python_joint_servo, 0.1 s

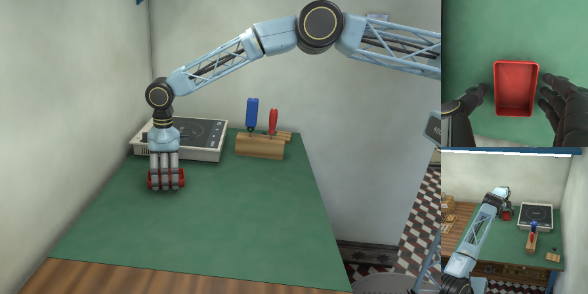R joints 16 74 19 48 -21 61 -100, 955 -131 30, -1 0 -100, -17 98 0, 107, tips 0 -66 176, 30 64 178, 0 64 178, -30 64 178. Torso joints 562. Base. Camera 770 744 557, 1 -90 -43, -100 -3 4
arm.servo_j([0.274, 1.289, 0.328, 0.846, -0.363, 1.058, -1.738])
arm.gripper.move(0.107)
arm.move_thumb(0.000, -0.066, 0.176)
arm.move_index(0.030, 0.064, 0.178)
arm.move_middle(0.000, 0.064, 0.178)
arm.move_ring(-0.030, 0.064, 0.178)
torso.move(0.562)
base.move(0.000, 0.000, 0.000)

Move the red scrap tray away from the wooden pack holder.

arm.servo_j([0.274, 1.290, 0.329, 0.844, -0.365, 1.059, -1.747])
arm.gripper.move(0.095)
arm.move_thumb(0.000, -0.058, 0.176)
arm.move_index(0.030, 0.057, 0.178)
arm.move_middle(0.000, 0.057, 0.178)
arm.move_ring(-0.030, 0.057, 0.178)
